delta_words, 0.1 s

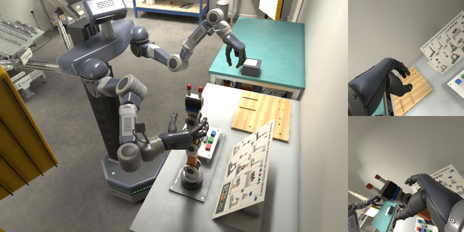R 36 525 565, 39 0 92, 92 0 -39, 92, tips 15 -7 124, 24 97 125, 6 102 125, -10 40 66, -21 39 60. L 273 565 989, 5 99 -11, -82 11 56, 23, tips 15 -28 125, 24 -66 126, 7 -66 126, -10 -40 66, -21 -39 59. Base. Camera 972, -2 67 74, 100 3 0

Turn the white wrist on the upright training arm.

R right 7 away 21 tipaway 0 close 10t500506500i500495500m500495500r500500500l500499500 L right 0 open 1t500500500i500500500m500500500r500500500l501500500 B500500500
